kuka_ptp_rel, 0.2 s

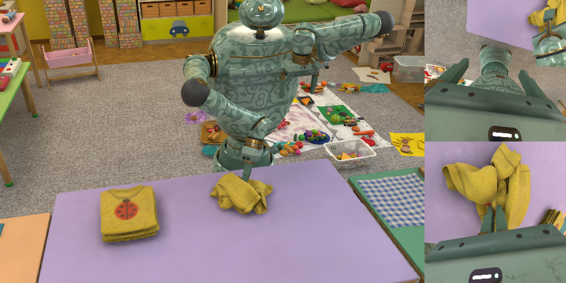R joints 114 18 -128 121 91 -100 90, 469 -153 789, 41 -34 -84, 66 -53 54, 6. L joints 143 28 -94 125 157 -100 124, 341 75 1053, 0 0 -100, 0 -100 0, 110. Torso joints 216. Base. Camera 1509 -517 1683, -81 19 -55, 23 97 -1

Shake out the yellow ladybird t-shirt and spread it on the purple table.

R: PTP_REL {A1 2.72, A2 0.73, A3 1.02, A4 1.28, A5 2.67, A6 -0.36, A7 -0.95}
R: GRIP(0.0)
